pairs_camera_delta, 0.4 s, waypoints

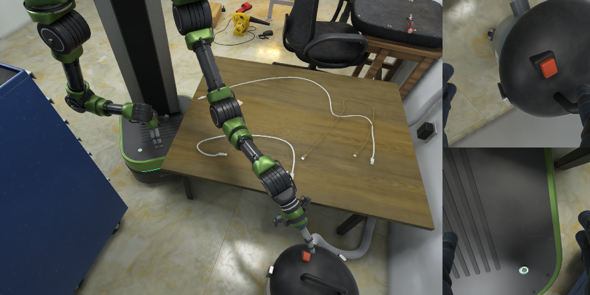R -318 -63 1283, 13 62 78, 15 76 -63, 126, tips 0 -75 146, 12 74 147, -12 74 147. L 249 300 857, 19 76 62, 60 42 -69, 126, tips 0 75 145, 12 -74 147, -12 -74 147. Camera 1350, 0 -59 -81

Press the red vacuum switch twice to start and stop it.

R: position x=+0 y=+0 z=+0 | L: position x=-1 y=+32 z=+42 rotation rx=+0.1 ry=+0.1 rz=+0.0
